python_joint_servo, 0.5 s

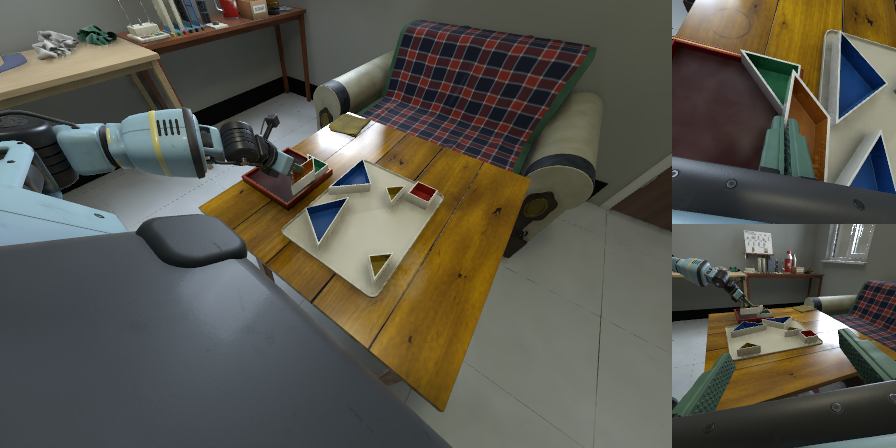R joints 44 33 23 117 112 -79 119, 469 -281 897, 36 93 -7, 91 -33 27, 110. L joints 62 84 -43 110 -129 38 43, 560 487 719, 69 0 -72, 3 -100 2, 3. Torso joints 252. Base. Head 40 52. Camera 217 48 1145, 47 40 -79, 64 -77 0
right.servo_j([0.763, 0.581, 0.396, 2.047, 1.958, -1.384, 2.071])
right.gripper.move(0.110)
left.servo_j([1.084, 1.469, -0.747, 1.912, -2.247, 0.664, 0.745])
left.gripper.move(0.003)
torso.move(0.252)
base.move(0.000, 0.000, 0.000)
head.move(0.698, 0.908)

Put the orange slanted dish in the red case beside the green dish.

left.servo_j([1.065, 1.510, -0.754, 1.885, -2.194, 0.605, 0.705])
left.gripper.move(0.000)
